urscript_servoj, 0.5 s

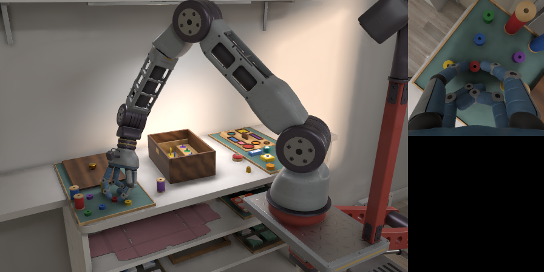R joints 52 40 108 41 41 -37, 714 -352 14, 33 28 -90, 65 -76 0, 19, tips 18 -19 147, 18 16 147, -18 -20 97, -18 9 126. Torso joints 359. Base. Camera 953 686 601, -43 -83 -35, -89 46 0
servoj([0.9068, 0.7011, 1.8822, 0.7241, 0.7188, -0.6429])
rq_move(217)
set_thumb([0.018, -0.019, 0.147])
set_index([0.018, 0.016, 0.147])
set_middle([-0.018, -0.020, 0.097])
set_ring([-0.018, 0.009, 0.126])
set_torso([0.359])
set_base([0.000, 0.000, 0.0000])

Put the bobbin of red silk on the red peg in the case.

servoj([0.9111, 0.6351, 1.8833, 0.6700, 0.7698, -0.6066])
rq_move(227)
set_thumb([0.018, -0.018, 0.146])
set_index([0.018, 0.012, 0.146])
set_middle([-0.018, -0.022, 0.097])
set_ring([-0.018, 0.015, 0.121])
